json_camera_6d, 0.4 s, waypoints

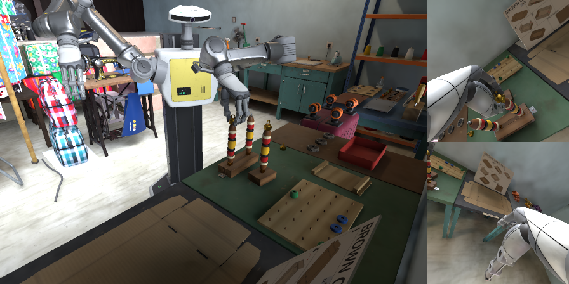R -448 -174 847, -1 89 45, 35 42 -84, 104, tips 9 -10 133, 25 112 135, 7 113 135, -11 113 131. L 64 -75 827, -1 90 45, -71 -32 62, 17, tips 16 -35 134, 26 -69 136, 7 -68 135, -11 -44 68. Base. Camera 1305, 1 -90 -44
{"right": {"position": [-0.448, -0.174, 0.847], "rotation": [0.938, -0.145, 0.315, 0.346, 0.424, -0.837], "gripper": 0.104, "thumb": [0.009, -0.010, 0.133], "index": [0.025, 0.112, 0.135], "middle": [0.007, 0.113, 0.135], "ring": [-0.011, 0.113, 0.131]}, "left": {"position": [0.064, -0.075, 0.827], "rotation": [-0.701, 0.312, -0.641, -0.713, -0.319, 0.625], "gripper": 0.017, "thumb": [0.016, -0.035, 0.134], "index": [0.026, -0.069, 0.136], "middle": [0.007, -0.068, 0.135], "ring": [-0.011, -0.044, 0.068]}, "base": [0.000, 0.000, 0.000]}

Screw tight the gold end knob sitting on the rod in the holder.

{"right": {"position": [-0.449, -0.174, 0.847], "rotation": [0.938, -0.145, 0.315, 0.346, 0.425, -0.836], "gripper": 0.104, "thumb": [0.009, -0.010, 0.133], "index": [0.025, 0.112, 0.135], "middle": [0.007, 0.113, 0.135], "ring": [-0.011, 0.113, 0.131]}, "left": {"position": [0.064, -0.075, 0.827], "rotation": [-0.948, 0.129, -0.290, -0.317, -0.425, 0.848], "gripper": 0.002, "thumb": [0.017, -0.045, 0.131], "index": [0.025, -0.063, 0.134], "middle": [0.007, -0.064, 0.134], "ring": [-0.011, -0.045, 0.063]}, "base": [0.000, 0.000, 0.000]}
